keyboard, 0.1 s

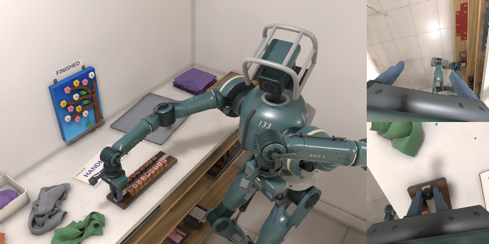R -282 1086 998, -1 100 0, -77 -1 64, 25. L 202 763 664, 0 100 0, -48 0 88, 110. Base. Camera 1927, -1 59 81, 100 1 0

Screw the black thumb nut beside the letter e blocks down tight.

R> e12 x11
